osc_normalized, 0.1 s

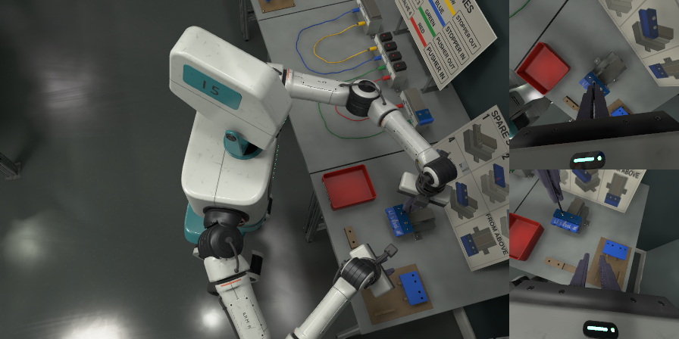R 497 -176 139, 44 32 -84, 59 -81 1, 24. L 550 9 153, -1 0 -100, 98 -19 -1, 4. Base. Camera 205 -489 1432, -9 39 -92, 99 17 -3

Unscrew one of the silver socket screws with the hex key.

[0.000, 0.000, 0.000, 0.000, 0.000, 0.000, 0.62, 0.000, 0.000, 0.000, 0.002, -0.003, 0.293, 0.99, 0.000, 0.000, 0.000]
